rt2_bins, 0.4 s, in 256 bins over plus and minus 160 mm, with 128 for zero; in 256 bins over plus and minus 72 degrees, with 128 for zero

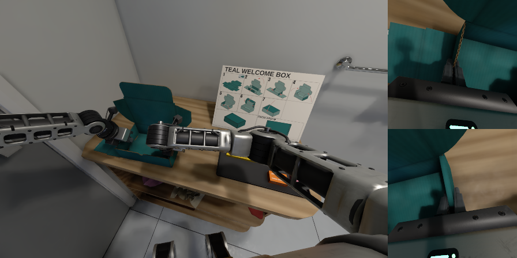R 462 15 40, 46 -17 -87, -35 -94 0, 9. L 538 228 31, 40 -15 -91, -35 -94 0, 3. Base. Head -8 46. Camera 120 -12 492, 69 -10 -72, -14 -99 0

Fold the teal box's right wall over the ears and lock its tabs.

0 128 128 129 128 128 128 245 128 128 128 128 128 128 255 128 128 128 128 128
